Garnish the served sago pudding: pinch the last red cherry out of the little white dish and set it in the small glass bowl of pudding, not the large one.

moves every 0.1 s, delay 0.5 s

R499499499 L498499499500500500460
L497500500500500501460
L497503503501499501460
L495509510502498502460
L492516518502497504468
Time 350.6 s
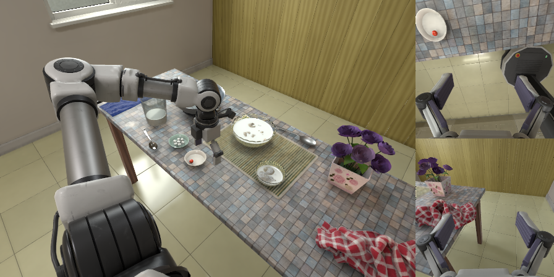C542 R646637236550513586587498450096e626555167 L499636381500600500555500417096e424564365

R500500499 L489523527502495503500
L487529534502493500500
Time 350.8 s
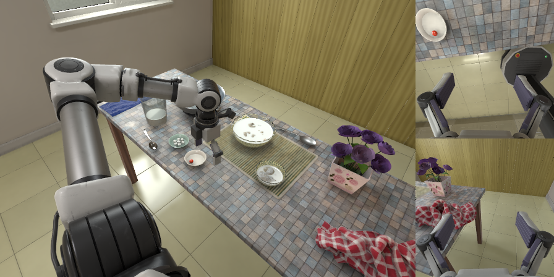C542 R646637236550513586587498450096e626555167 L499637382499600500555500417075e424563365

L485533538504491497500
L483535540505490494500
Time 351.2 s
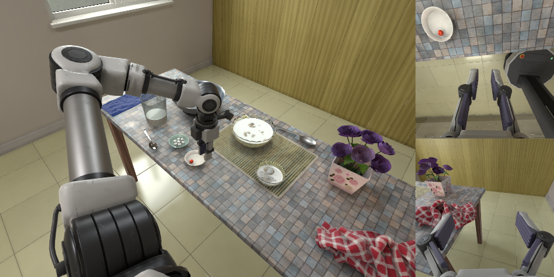C542 R646637236550513586587498450096e625555167 L496643389495600502559504419022e430557366

L485535537510492490500
L486535534512492489500
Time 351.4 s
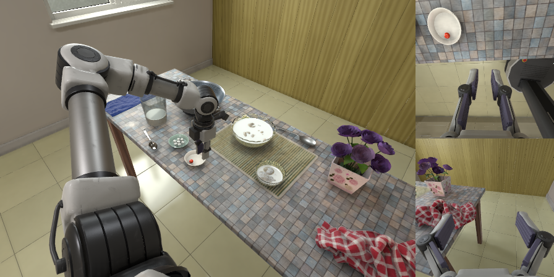C542 R646637236550513586587498450096e625555167 L493650397497600503564505423022e431559367

L488531528511494489500
L490525520510496490500
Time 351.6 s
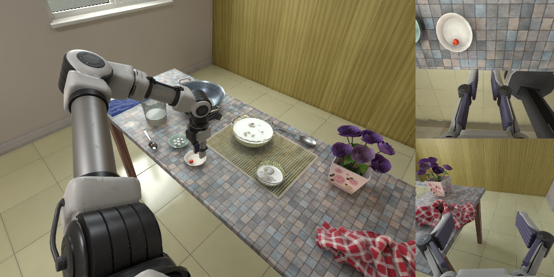C542 R646637236550513586587498450096e626555167 L490658406502600507569504428022e431564367

L493516513508497492500
L496510506505498494500
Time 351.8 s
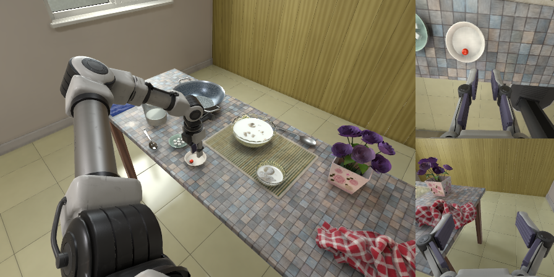C542 R646637236550513586587498450096e626555167 L487668416510598515575503433022e431566368

L498504502
hold
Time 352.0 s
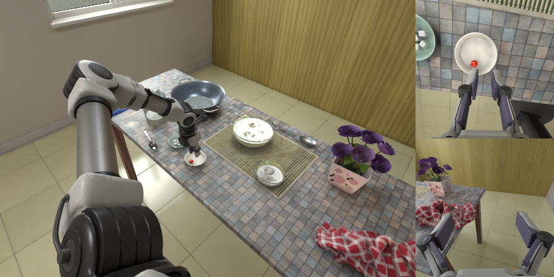C542 R646637236550513586587498450096e626555167 L485673420515597520577502436022e432569369

L499498499501500500500
hold
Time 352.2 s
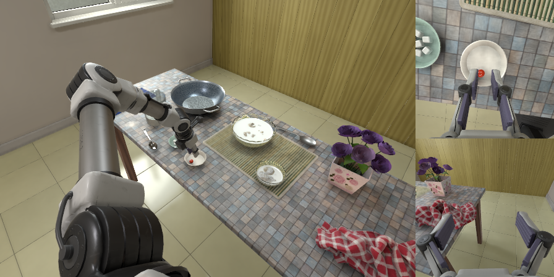C542 R646637236550513586587498450096e626555167 L484677423520594526578501438022e433571369

L499498498
hold
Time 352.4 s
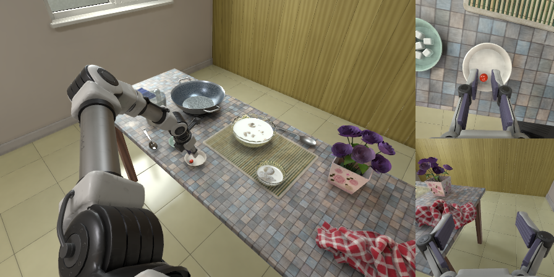C542 R646637236550513586587498450096e626555167 L483679424522593528579500438022e433571370

L500499498
L500501498
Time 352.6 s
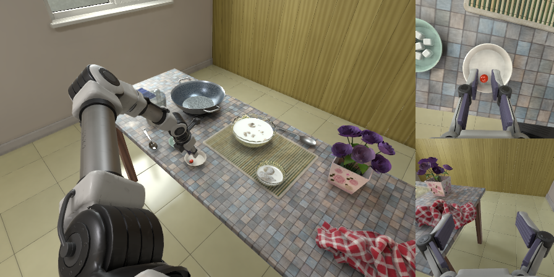C542 R646637236550513586587498450096e626555167 L483679425522593528579500438022e433571370

L500503497
L499509496
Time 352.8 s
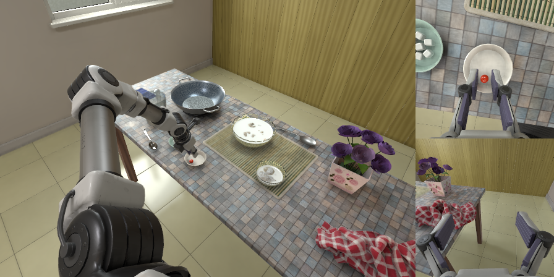C542 R646637236550513586587498450096e626555167 L483679425522593528579500438022e433571369

L499513497
L498514497
L498512497
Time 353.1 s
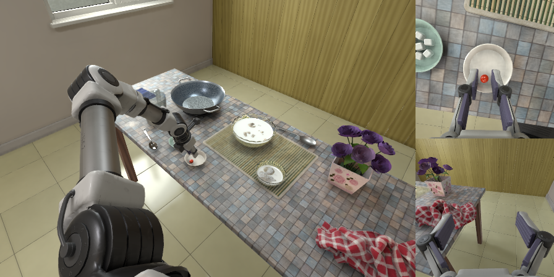C542 R646637236550513586587498450096e626555167 L483679425522593528579500438022e434571370

L499508497
L499504498
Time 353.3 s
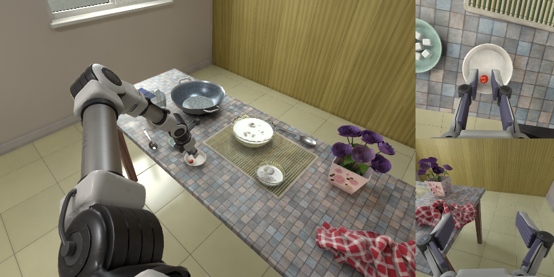C542 R646637236550513586587498450096e626555167 L483680424522593528579500438022e436570371

L499501498
hold
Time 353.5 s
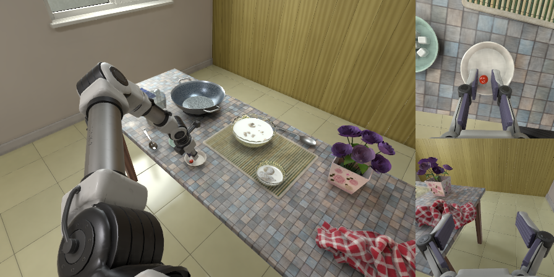C542 R646637236550513586587498450096e626555167 L483684424522593528579500438022e441570372

hold
hold
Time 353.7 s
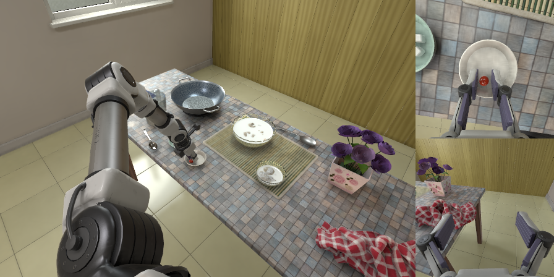C542 R646637236550513586587498450096e625555167 L483687424522593528579500438022e444571373

hold
L500498498500500500493
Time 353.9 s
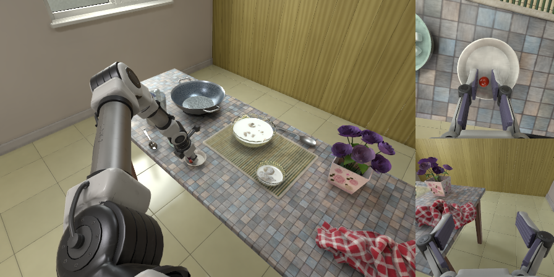C542 R646637236550513586587498450096e626555167 L483688424522593528579500438022e445571373

hold
hold
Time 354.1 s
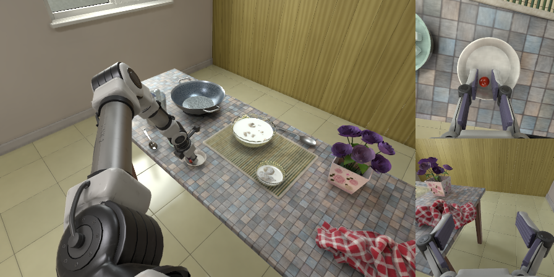C542 R646637236550513586587498450096e626555167 L483688424522593528579500438022e445571373

L499498498
hold
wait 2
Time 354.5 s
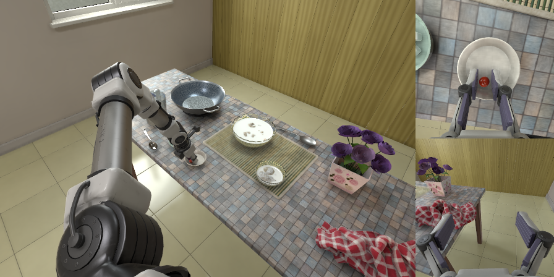C542 R646637236550513586587498450096e626555167 L483688424522593528579500438017e445571373

hold
L500494498499500500500
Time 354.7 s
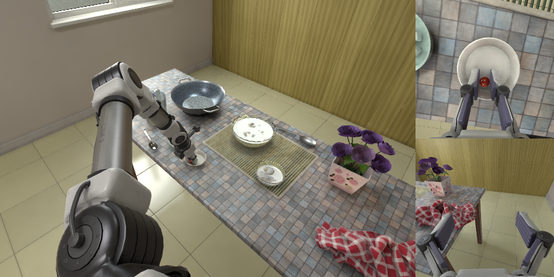C542 R646637236550513586587498450096e626555167 L483688424522593528579500438016e445571373

L501489498498500501500
L503481498497500503500
